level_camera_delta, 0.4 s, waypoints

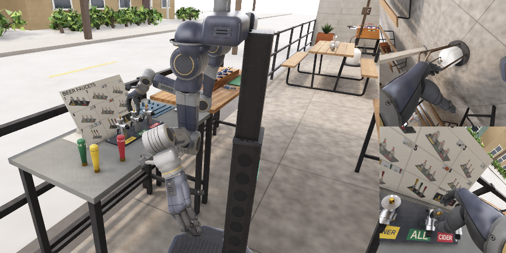R -292 562 1414, -1 100 0, -72 -1 69, 50, tips 15 14 124, 24 79 125, 7 79 125, -10 40 63, -22 40 57. L 33 544 609, 69 69 23, 22 -50 84, 96, tips 15 12 123, 21 -106 124, 4 -106 125, -13 -107 122, -28 -104 102. Base. Camera 682, 1 42 91, 100 -3 0

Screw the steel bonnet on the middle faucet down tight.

R480500495500485500494t500501500i501500500m500500500r500500502l501500502 L500500500500500500500 B500500500
